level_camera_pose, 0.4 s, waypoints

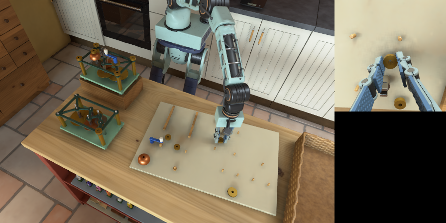R 244 839 538, 0 100 0, -100 0 1, 26. Base. Camera 1703, 1 77 63, 100 -1 0
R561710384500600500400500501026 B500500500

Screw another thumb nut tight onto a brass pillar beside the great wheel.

R549697388500600499401500487001
